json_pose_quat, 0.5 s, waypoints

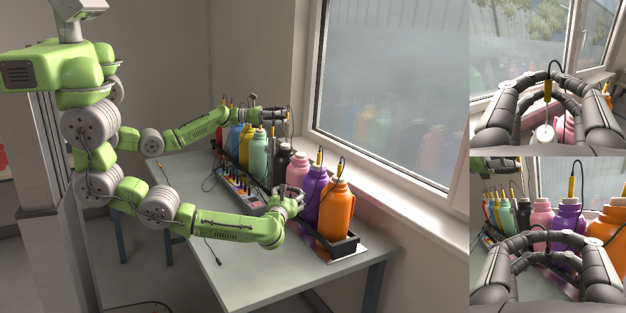R 661 -133 217, 61 79 0, 79 -61 0, 0, tips 19 -5 130, 18 5 130, -18 10 129, -18 -10 129. L 736 141 404, 91 -41 7, -42 -91 2, 3, tips 19 11 144, 18 -8 143, -18 -12 145, -18 13 145. Base. Camera 234 -1089 791, 22 89 -39, 97 -24 -1
{"right": {"position": [0.661, -0.133, 0.217], "rotation": [0.314, -0.636, -0.313, -0.632], "gripper": 0.000, "thumb": [0.019, -0.005, 0.130], "index": [0.018, 0.005, 0.130], "middle": [-0.018, 0.010, 0.129], "ring": [-0.018, -0.010, 0.129]}, "left": {"position": [0.736, 0.141, 0.404], "rotation": [0.161, 0.668, -0.139, 0.713], "gripper": 0.003, "thumb": [0.019, 0.011, 0.144], "index": [0.018, -0.008, 0.143], "middle": [-0.018, -0.012, 0.145], "ring": [-0.018, 0.013, 0.145]}, "base": [0.000, 0.000, 0.000]}

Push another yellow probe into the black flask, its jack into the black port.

{"right": {"rotation": [0.313, -0.636, -0.314, -0.631], "thumb": [0.019, 0.014, 0.113], "index": [0.018, -0.025, 0.102], "middle": [-0.018, -0.020, 0.103], "ring": [-0.018, 0.020, 0.103]}, "left": {"position": [0.736, 0.141, 0.386], "rotation": [0.163, 0.666, -0.137, 0.715], "gripper": 0.002, "middle": [-0.018, -0.007, 0.143], "ring": [-0.018, 0.007, 0.143]}}
